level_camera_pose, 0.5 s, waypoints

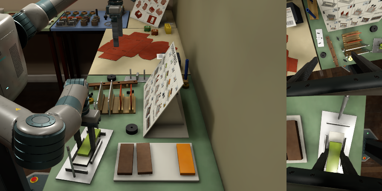R -229 720 756, 0 100 0, -98 0 19, 44. L -127 467 1232, 0 100 0, -6 0 -100, 128. Base. Camera 758, -1 54 84, 100 1 0
R443680439500600500402500519044 L468617558500600500494500400128 B500500500

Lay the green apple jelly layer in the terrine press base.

R443680439500600500402500519060
